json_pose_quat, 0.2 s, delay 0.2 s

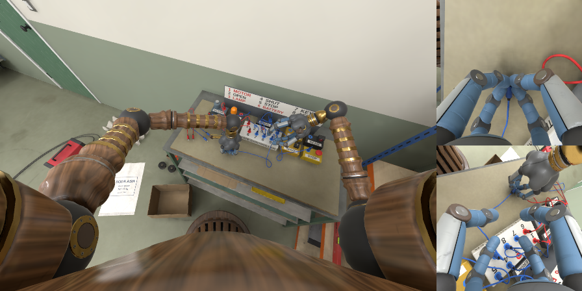R 564 -302 216, 0 71 -70, 100 0 0, 58, tips 0 -39 179, 39 0 179, 0 39 179, -39 0 178. L 571 -69 43, 0 1 -100, 76 65 1, 8, tips 0 12 174, 9 1 173, 4 -15 176, -16 4 176. Base. Head 0 60. Camera 104 -3 919, 50 0 -87, 0 -100 0
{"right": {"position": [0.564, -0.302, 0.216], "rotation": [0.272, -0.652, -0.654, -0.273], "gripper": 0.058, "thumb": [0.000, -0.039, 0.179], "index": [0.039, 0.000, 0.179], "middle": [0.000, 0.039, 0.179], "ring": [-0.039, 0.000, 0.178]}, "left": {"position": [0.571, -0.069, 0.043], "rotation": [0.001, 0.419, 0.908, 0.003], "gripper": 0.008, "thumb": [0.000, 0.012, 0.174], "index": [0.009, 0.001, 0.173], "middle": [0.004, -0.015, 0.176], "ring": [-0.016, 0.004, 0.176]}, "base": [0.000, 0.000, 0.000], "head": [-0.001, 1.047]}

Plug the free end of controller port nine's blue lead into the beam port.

{"right": {"thumb": [0.000, -0.038, 0.179], "ring": [-0.039, 0.000, 0.179]}, "left": {"position": [0.570, -0.094, 0.122], "rotation": [0.052, 0.404, 0.906, -0.118], "gripper": 0.000, "thumb": [0.000, 0.011, 0.174], "index": [0.007, 0.000, 0.172], "middle": [0.000, -0.006, 0.171], "ring": [-0.006, 0.000, 0.171]}, "head": [0.001, 1.048]}
